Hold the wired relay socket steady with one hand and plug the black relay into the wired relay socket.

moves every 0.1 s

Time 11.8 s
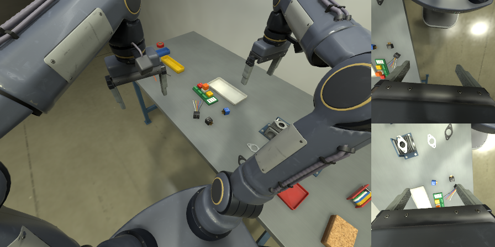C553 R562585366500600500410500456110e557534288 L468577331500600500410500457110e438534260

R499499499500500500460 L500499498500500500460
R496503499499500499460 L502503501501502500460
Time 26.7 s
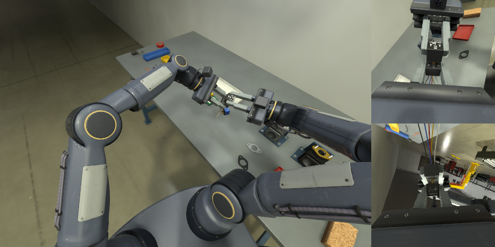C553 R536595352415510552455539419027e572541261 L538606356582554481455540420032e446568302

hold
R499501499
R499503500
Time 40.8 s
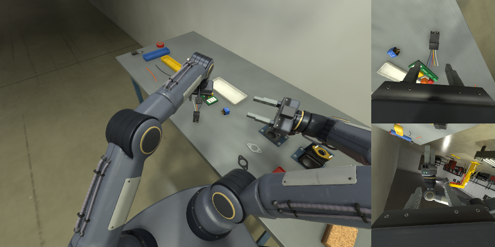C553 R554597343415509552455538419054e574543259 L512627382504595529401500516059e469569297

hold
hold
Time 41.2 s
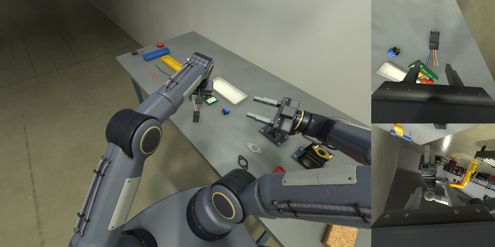C553 R554597343415509552455538419054e574543259 L512627382504595529401500516059e469569297

hold
hold
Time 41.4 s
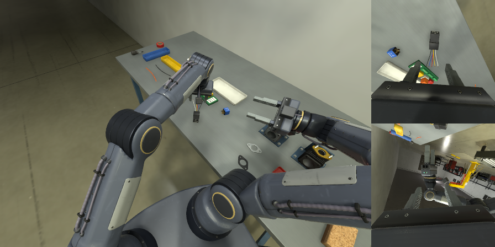C553 R554597343415509552455538419054e574543259 L512627382504595529401500516059e469569297

done
